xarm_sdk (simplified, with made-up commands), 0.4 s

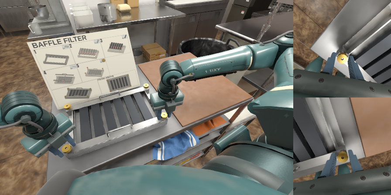R 339 -260 54, 1 0 -100, -23 -97 0, 33. L 389 101 59, -1 0 -100, 42 -91 0, 33. Base. Head -30 46. Camera 99 -40 489, 60 -35 -72, -50 -87 0
right.set_servo_cartesian([339.2, -260.2, 54.0, -179.9, -0.3, -13.4])
right.set_gripper_position(256)
left.set_servo_cartesian([389.4, 101.3, 59.1, 180.0, 0.4, 25.0])
left.set_gripper_position(254)
base.move(0.0, 0.0, 0.0)
head.move(-30.1, 46.0)

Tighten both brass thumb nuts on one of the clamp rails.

right.set_servo_cartesian([339.4, -260.7, 53.5, -180.0, -0.3, 41.7])
left.set_servo_cartesian([389.4, 101.3, 59.0, 180.5, 0.2, 80.3])
